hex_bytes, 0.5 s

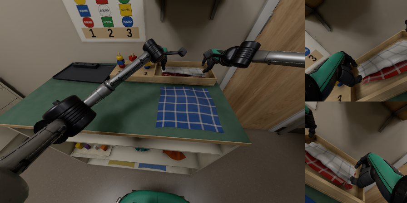R 266 277 502, -7 91 41, 7 -40 91, 18, tips 15 24 124, 15 70 126, 6 44 74, -10 40 66, -22 39 60. L 58 279 542, 15 92 37, -14 39 -91, 19, tips 15 -23 124, 15 -71 125, 6 -44 74, -10 -40 66, -22 -39 59. Base. Head 6 31. Camera 354, -2 73 68, 100 3 0

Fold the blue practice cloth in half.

81D7FD6E0800800800CFA8008008008008008008008008008008008008008008008218106D6800800800CE0800800800800800800800800800800800800800800800800800800800800
